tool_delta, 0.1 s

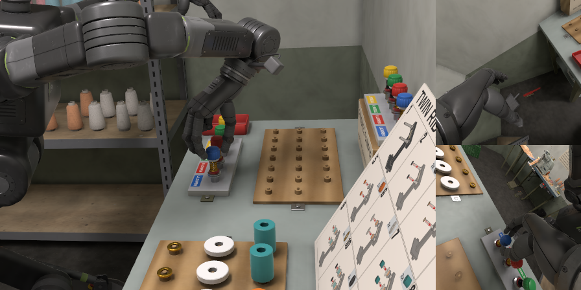R -39 425 995, -3 100 -1, -91 -3 -42, 32, tips 15 24 125, 24 71 126, 6 70 125, -10 41 64, -22 40 58. L -79 312 1563, 0 100 0, -99 0 -12, 96, tips 15 12 123, 21 -106 124, 4 -106 125, -13 -107 122, -28 -104 102. Base. Camera 508, -3 39 92, 100 7 0

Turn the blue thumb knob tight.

R499501499499503438499t500500500i500500500m500500500r500500502l500500500 L500500500 B500500500
